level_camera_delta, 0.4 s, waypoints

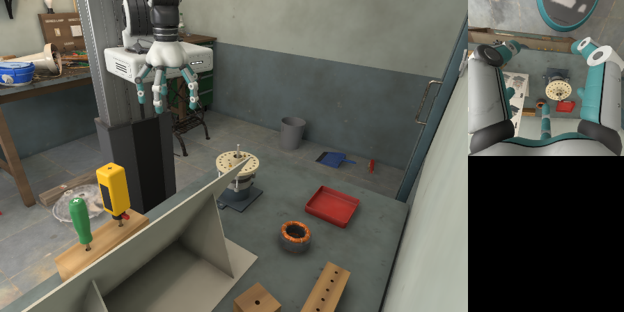R -160 270 771, 0 100 0, 99 0 12, 130, tips 0 -73 147, 69 -22 146, 43 59 146, -43 59 146, -69 -23 147. Base. Camera 1408, 2 50 87, 100 -4 0

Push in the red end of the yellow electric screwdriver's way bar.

R500500500500500500501t500499500i500500500m500500500r500500500l500500500 B537413565
